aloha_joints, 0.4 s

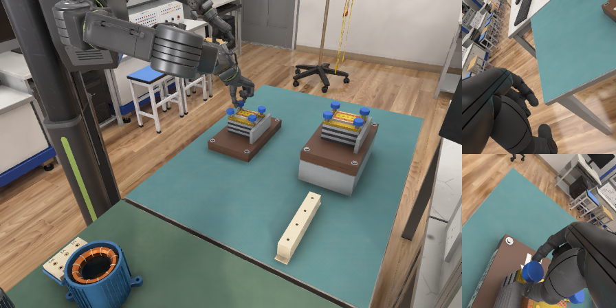R joints 88 45 -113 116 45 -41 54, 475 -82 110, 0 0 -100, 77 64 0, 17, tips 11 19 105, 16 60 106, 6 37 59, -8 34 54, -18 34 49. L joints 102 82 -115 125 65 -44 30, 453 289 181, 0 0 -100, -93 38 0, 16, tips 14 -20 90, 14 -59 92, 5 -36 62, -8 -34 55, -18 -33 50. Torso joints 739. Base. Camera 354 -1074 617, 7 81 -58, 99 -11 -3
[1.783, 1.438, -2.013, 2.187, 1.138, -0.773, 0.530, 0.20, 0.014, -0.020, 0.090, 0.014, -0.059, 0.092, 0.005, -0.036, 0.062, -0.008, -0.034, 0.055, -0.018, -0.033, 0.050, 1.534, 0.779, -1.976, 2.033, 0.790, -0.720, 0.940, 0.20, 0.011, 0.019, 0.105, 0.016, 0.060, 0.106, 0.006, 0.037, 0.059, -0.008, 0.034, 0.054, -0.018, 0.034, 0.049, 0.739, 0.000, 0.000, 0.000]

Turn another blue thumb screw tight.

[1.783, 1.438, -2.013, 2.188, 1.138, -0.773, 0.531, 0.19, 0.014, -0.019, 0.090, 0.014, -0.059, 0.092, 0.006, -0.036, 0.062, -0.008, -0.034, 0.055, -0.018, -0.033, 0.049, 1.534, 0.779, -1.976, 2.032, 0.791, -0.720, 0.940, 0.00, 0.006, 0.036, 0.104, 0.023, 0.042, 0.103, 0.006, 0.037, 0.059, -0.008, 0.034, 0.053, -0.018, 0.034, 0.049, 0.739, 0.000, 0.000, 0.000]
